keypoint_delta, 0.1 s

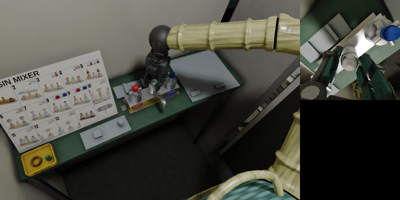R 79 711 552, 0 100 1, 87 1 -50, 42. Base. Camera 832, 7 84 54, 100 -8 0

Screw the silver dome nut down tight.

R500500501492501470508501525 B500500500
